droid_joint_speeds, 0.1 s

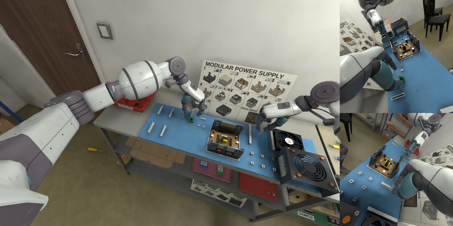R joints 56 55 -45 93 98 -76 -62, 644 -304 954, 0 1 -100, 8 100 1, 0, tips 22 45 153, 24 75 155, 9 56 78. L joints 71 32 -64 85 95 -74 -47, 671 34 943, -14 0 -99, 3 100 -1, 26, tips 22 -26 153, 22 -91 155, 9 -55 93. Torso joints 541. Base. Head 14 48. Camera 140 19 1517, 64 16 -75, 25 -97 0

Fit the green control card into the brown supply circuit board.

[0.00, 0.00, 0.00, 0.00, 0.00, 0.00, 0.00, 1.00, 0.000, 0.000, 0.000, 0.000, 0.000, 0.000, 0.000, 0.000, 0.000, 0.00, 0.00, 0.00, 0.00, 0.00, 0.00, 0.00, 0.80, 0.000, -0.018, -0.005, 0.000, 0.012, -0.005, 0.000, 0.000, 0.000, 0.000, 0.000, 0.000, 0.00, 0.00, 0.00]
